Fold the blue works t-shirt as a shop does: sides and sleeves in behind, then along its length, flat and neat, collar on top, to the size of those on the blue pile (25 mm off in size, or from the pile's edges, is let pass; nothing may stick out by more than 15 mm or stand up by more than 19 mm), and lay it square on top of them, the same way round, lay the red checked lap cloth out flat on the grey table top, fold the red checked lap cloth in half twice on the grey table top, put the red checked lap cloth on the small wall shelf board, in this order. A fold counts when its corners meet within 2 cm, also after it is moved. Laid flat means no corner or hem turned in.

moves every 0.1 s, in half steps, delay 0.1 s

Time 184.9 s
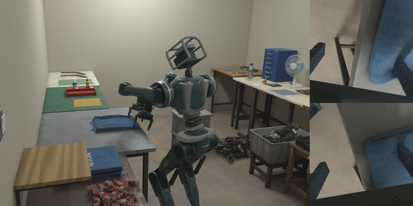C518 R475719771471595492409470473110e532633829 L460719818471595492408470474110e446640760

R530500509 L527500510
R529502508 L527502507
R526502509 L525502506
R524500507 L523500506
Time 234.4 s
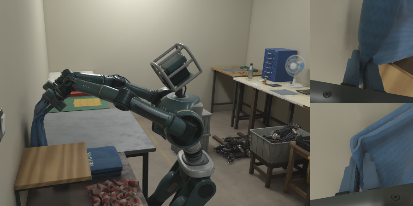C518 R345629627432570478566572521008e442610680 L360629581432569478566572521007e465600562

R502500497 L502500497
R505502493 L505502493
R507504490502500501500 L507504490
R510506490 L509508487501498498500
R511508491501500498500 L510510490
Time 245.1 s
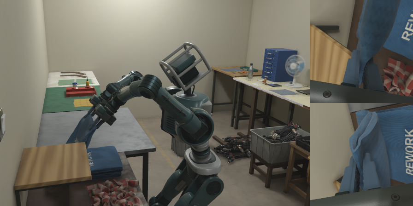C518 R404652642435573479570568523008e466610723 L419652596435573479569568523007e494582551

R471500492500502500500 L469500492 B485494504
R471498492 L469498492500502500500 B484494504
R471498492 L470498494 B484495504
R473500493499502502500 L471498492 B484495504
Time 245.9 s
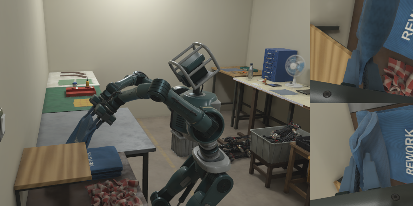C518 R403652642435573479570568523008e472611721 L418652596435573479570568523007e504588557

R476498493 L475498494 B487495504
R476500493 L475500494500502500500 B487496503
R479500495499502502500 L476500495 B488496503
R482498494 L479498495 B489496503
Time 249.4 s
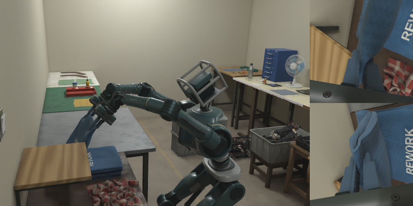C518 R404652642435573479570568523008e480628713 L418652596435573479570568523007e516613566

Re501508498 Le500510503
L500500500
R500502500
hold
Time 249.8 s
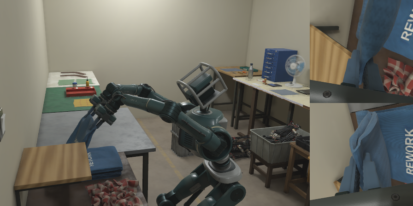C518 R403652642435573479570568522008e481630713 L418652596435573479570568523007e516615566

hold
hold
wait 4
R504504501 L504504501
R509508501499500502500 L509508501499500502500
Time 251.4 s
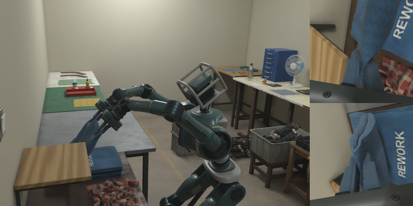C518 R411660644432569477566572521008e482632722 L425660598432569478566572521007e520613562

R519520504498500506500 L521520505499500504500e509490501
R518520506498500506500 L519520504498500503500
R518522506499500504500 L518522506497500505500
R517524504499500504500 L518524506498500506500
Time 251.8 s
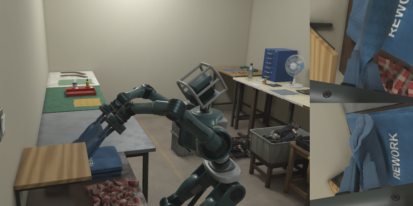C518 R415664645429566477563575521008e484634726 L430664599429567477564574521007e522611562

R517524504499500504500 L517524504499500504500
R515524506498500503500 L515524503499500504500
R515526506498500503500 L515524503499500504500
R515526503499500504500 L515524506499500504500
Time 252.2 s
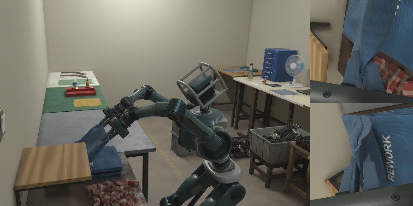C518 R418669646427564476561577520008e484636729 L433670600427564476561577520007e522611562

R515524503498500506500 L517524504499500504500
R517522504 L517524504498500503500
R517524504499500504500e505506511 L515524503498500503500e499498509
R514524505499500504500e503506510 L514524505498500506500e497498510
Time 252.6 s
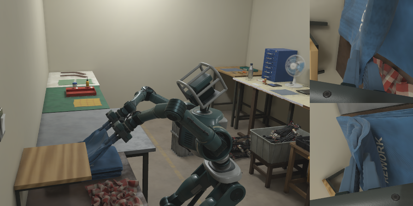C518 R422675647425561476558579519008e485639732 L437675601425562475559579519007e522611562

R514524505499500504500e503510510 L515524506e496500509
R517526504499500504500 L517526504499500504500
R515526503498500506500 L515524503498500506500
R512526504497500505500 L512524504498500506500
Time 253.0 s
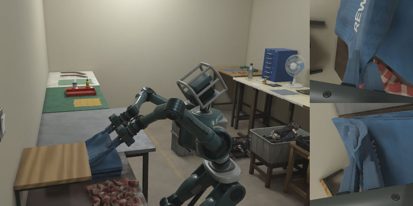C518 R425680648423559475556581518008e485641734 L440681602423559475556581518007e521611564

R512526504498500506500 L511526505498500506500
R512524504497500508500 L514526505498500506500
R512526504497500508500 L514524505498500506500
R514526505498500506500 L512524504497500508500
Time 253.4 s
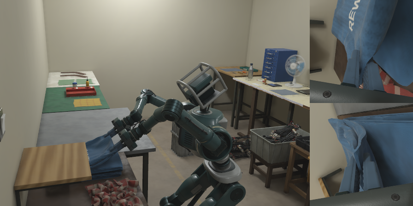C518 R428686649420554474552584517007e485645736 L443686603420555474552584517007e519613565

R512526504498500506500 L512526504497500508500
R512526504498500506500 L512526504498500506500
R509526504497500508500 L509524504500502507500
R510524503497500508500 L509526504499502509500
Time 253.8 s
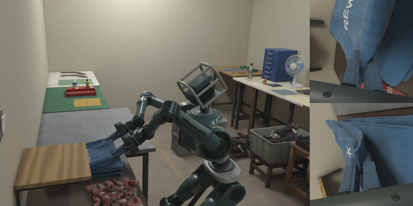C518 R430692650418550474548587515007e485649737 L445692604418550473548587515007e516615568

R506520502498500506500e499510502 L508520503498500506500e481524499
R504514501499500504500 L506514502498500503500e484524491
R503506500 Le492514494
hold
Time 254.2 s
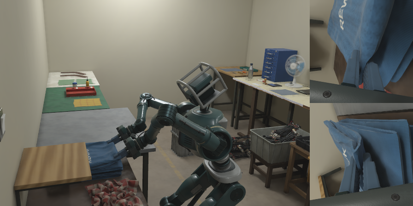C518 R432696650415546473544589514007e484652737 L447696604416546472544589514007e512620568

hold
L500500500
hold
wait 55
R503502502 L503502502500500503500
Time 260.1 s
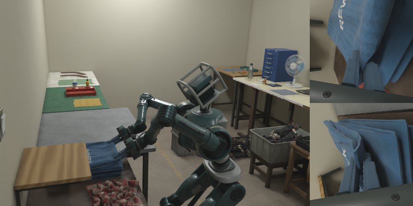C518 R432696650415546473544589514007e484652737 L447696604416546472544589514007e512620568

R505504503499500502500 L505504503
R507508505 L509506504
R509510504 L509508504
R509512504500498500500 L508512503
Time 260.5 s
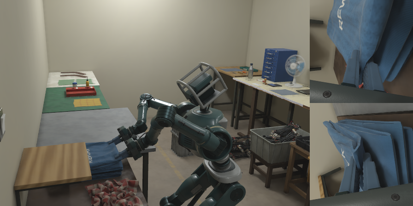C518 R433698651415545473543589514007e485653738 L448697605415545473543589514007e512621568

R506514502 L506516502
R504512501 L504512501
R504508501 L504508501
R502506501
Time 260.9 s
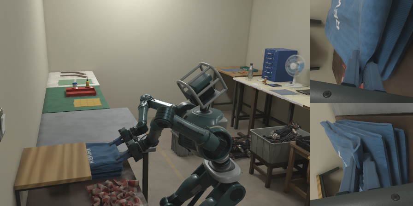C518 R435700651415545472543589514008e485655739 L449700605415545472543589514007e510623569

hold
hold
R498502499
hold
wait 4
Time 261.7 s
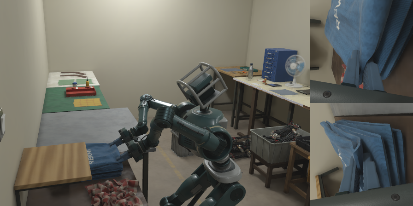C518 R435700652415545472543589514008e485655739 L450700605415545472543589514008e510623569

hold
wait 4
R498500499500500500510 L497500500500500500506
R498496499500500500519 L497496500501500498519
R497492498 L496494499
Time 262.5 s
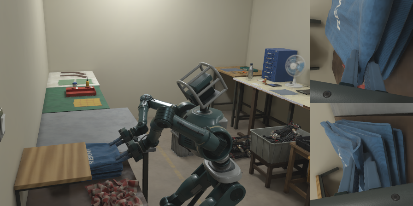C518 R435700651415545472543589514014e485655738 L449700605415545472543589514015e510623569

R496490499500502500522 L494490498501500498521
R494490498 L494490498
R494490498501500498514 L496490499498500499514
R498490499 L500490500
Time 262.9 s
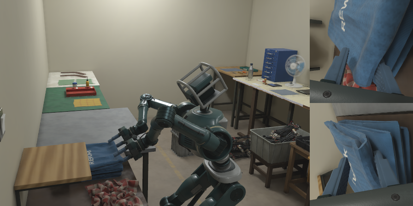C518 R434697651415545473543589514043e485654738 L448698605415546473543589515044e511622568

R505492503500500500506 L508492503500500500506
R514494505 L515494503
R520498507 L520498507
R520496507 L520498507
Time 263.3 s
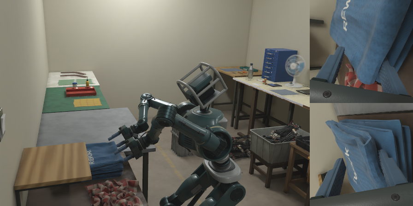C518 R436696652415545473543589514053e485653739 L450696606415545473543589514053e512620568

R520498507 L521500508e505492511
R520500507e505494506 L520500507
R520498507 L521498505
R521498505 L521500505
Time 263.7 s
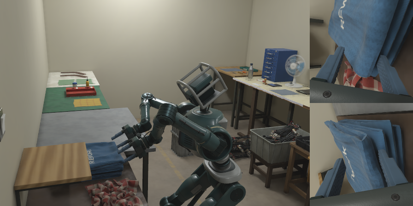C518 R440696653415545473543589514053e487653740 L455696607415545473543589514053e513619569

R520500507 L520500507
R515502506 L515500506
R510502503 L510500503
R506500502 L504500501
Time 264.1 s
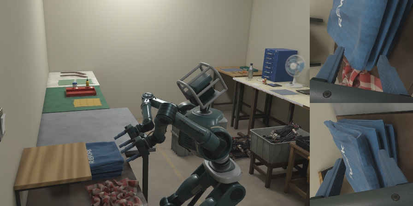C518 R444695654415545473543589514053e488653742 L459696608415546473543589514053e513618570

hold
hold
hold
R502494501501500498495 L503492500501500498495
R505486503501500496485 L507484500501500496484
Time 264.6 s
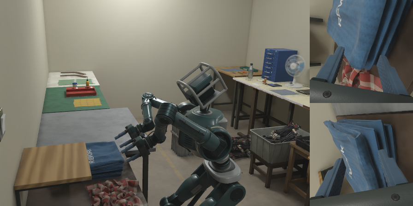C518 R444695655415545473543589514053e488653742 L459696608415545472543589514053e513618570

R507476505503500492500 L511476498501500491500
R505470506504500488488 L511470495504500488488
R492470504506500482500 L499470487506498482500
R482472502508500479489 L486474485506498477490
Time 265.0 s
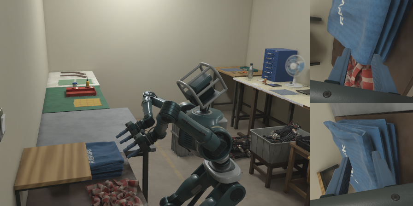C518 R446691656418551474548586516030e490649743 L461691608418551473548586516029e517615566

R477472498507500476500 L482474484507500476500
R477474498507500476493 L482476484507500476493e522490466
R474480499507500476500 L477480484507500476500
R471488496506500477500 L473488486506500477500
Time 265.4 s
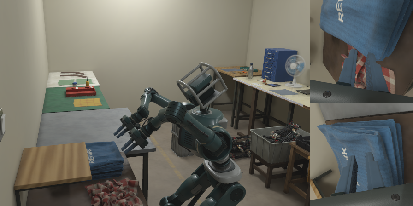C518 R441685656428566477562575520013e490643742 L458685605429566476563575520013e522612558

R473496496506500482500 L476496488506500482500
R481498496504500488500 L483498493504500488500
R491498499502500494500 L491498496502500494500
hold
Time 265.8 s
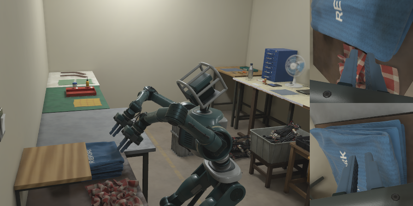C518 R435683655439576480573565523013e488640738 L453683602439576480573565524013e522614554

hold
hold
R500506500502500497500e501492496 L500506500501500496500
R500510500504500491500 L502510501503500490500
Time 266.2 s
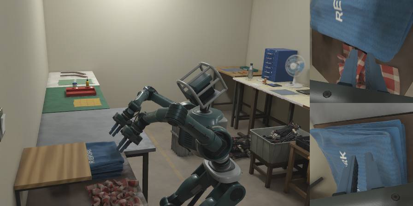C518 R436683655439577480573564524013e488640738 L453683602439577480573564524013e522614554

R502514501506500482500 L503516500507500483500
R500520503507500476500 L503520500508500479500
R500524503509500474500 L501522498507500476500
R503522502509500474500 L503522500509500474500
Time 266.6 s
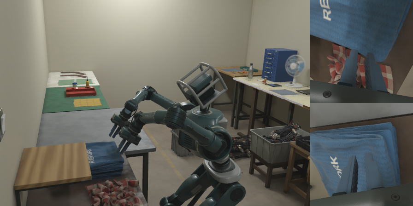C518 R436687655451585484581552527013e487639735 L453687602450585484581552526013e521617552

R503520502507500476500 L506522499509500474500
R502522501508500479500 L503522500507500476500e487516501
R502526501505500486500 L501524498503500485500
R502528501 L500528500
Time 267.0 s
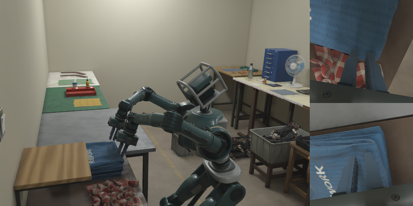C518 R436692655466593489589536529013e484639731 L454691602466594489589535529013e518622551

R502528501 L500528500
R500526500 L500528500
R498520499 L502522501
R500514500 L500514500
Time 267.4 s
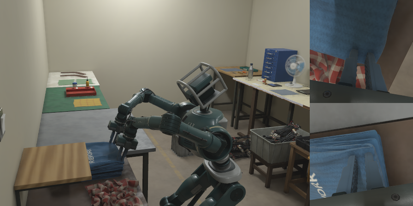C518 R436697656467594489589535529013e483641730 L454698602467594489589535529013e516624551

R500508500 L500508500
hold
hold
hold
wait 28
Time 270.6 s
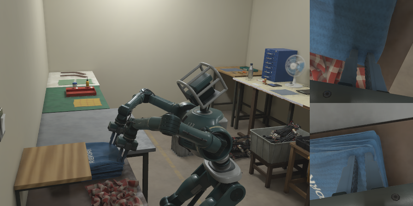C518 R436698656467594489589535529013e483642730 L454699602467594489589535529013e515625551

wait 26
R499504502501502498500 L498504499501500498500
L498506499
hold
R497504500
L500504500
hold
hold
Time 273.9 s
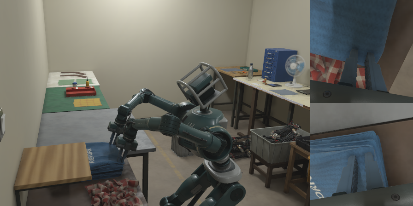C518 R436699656468594490590534529013e482642730 L454699602467594490589534529013e515626551

R499504502
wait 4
R499496502 L500498500
R499490502 L500492500500498500500
R498480499 L500482500
R498472499 L500472500
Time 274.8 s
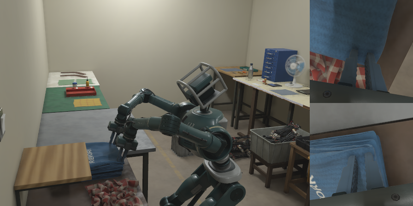C518 R436697656468594490590534529013e483642730 L454698602468594489589534529013e516625551

R500468500 L500466500
R502470501 L499468502
R500478500500498500500 L500476500
R498486499e504488498 L500484500e505488503
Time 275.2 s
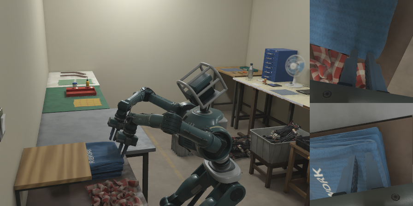C518 R436691656467594490590534529013e483640730 L454691602468594489589534529013e517623551

R500492500 L498492499
hold
L500500500
hold
R500500500500500500506 L502500501500500500504
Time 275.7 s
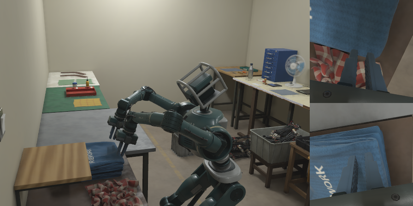C518 R436689656468594490589534529013e484638730 L454690602467594489589534530013e518622551

R500496503 L506496499
R498492506501500498514 L511488495500500500511
R500486510501500496500 L518480488
R499484512501500496515 L523476485500500500509
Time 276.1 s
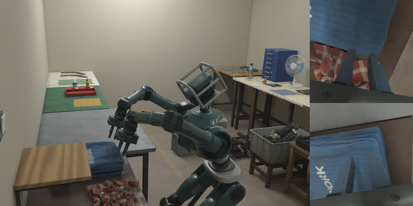C518 R436689657468594490590534529027e484638730 L455688602467594489589534530024e519621551

R500482510499500494500 L528474481500502500500
R504484505497500493512 L533478477498502499513
R509488494491500491500 L542484469500502497500
R512494486485500490509 L549488459501504496517
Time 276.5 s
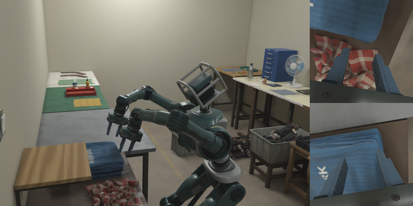C518 R437685658472595489591530529051e485637731 L461683598467594489589534529042e524619545

R514496483483500490500 L552490454e550496450
R516494482483500490508 L552490454501504498517e554498452
R516494482484500488500 L551490455500506497500e552504454
R514494480485500490509 L551492455501504496517
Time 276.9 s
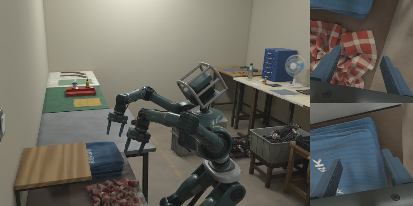C518 R440684655480595478593526526068e485639733 L472681588468594491591533526067e535618535

R514496483484500491500 L551492455501504496500
R514494483483500490504 L550490457501504496510
R512494486487500491500 L542492466
R507498490492500494500 L527496475500502497500
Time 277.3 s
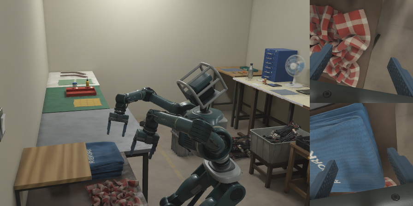C518 R443682651487593466595522523080e485641735 L484679579471595493593530523090e546621525

L514498488
R501500498
hold
hold
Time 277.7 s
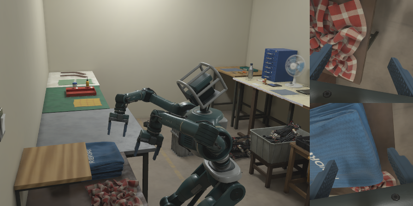C518 R444682650489592463595520522080e485642735 L488678576472596493593529522090e551623522

hold
B505504502
B513511505
B522519507
B530525510
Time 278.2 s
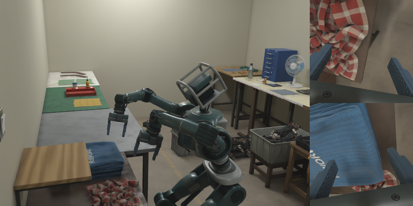C518 R442682647489592462595520523080e483642732 L486678573472596493593529523090e549623519

B535530512
B538532513
B538532513
B536530513
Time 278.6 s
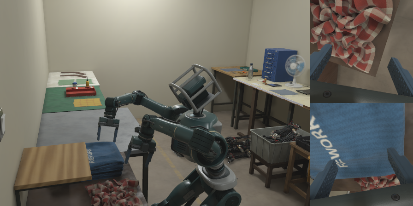C518 R431682626491592462594520526080e469642713 L477678554472596492592529526090e542623503

B532527511
B526522509
B518515506
B508507503
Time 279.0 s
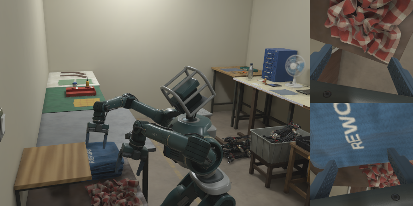C518 R420682606492592462593520529080e455642694 L469678536472596491591529529090e536623487

hold
hold
hold
hold
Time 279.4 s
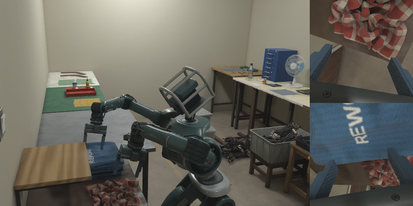C518 R419682604492592462593520530080e454642692 L469678533472596491591529529090e536623485

hold
R498500496495500497500
R493502493490498493500
R488506489485498490500
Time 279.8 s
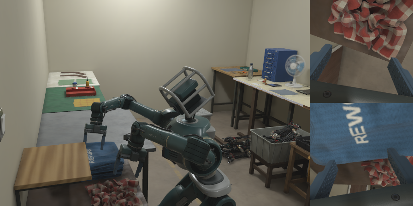C518 R419682603493592461593520530080e453642692 L468678533472596491591529529090e536623485

R486506485480496486500
R484506481477496484500
R484506481477496484500
R484504481479498485500
